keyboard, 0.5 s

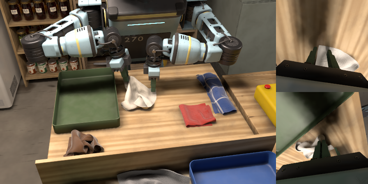R -62 758 1059, 24 97 -2, 29 -5 96, 3. L 59 806 1060, -1 100 0, -1 0 -100, 34. Base. Camera 832, -1 62 78, 100 1 0

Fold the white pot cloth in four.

L> a1 f10 w2
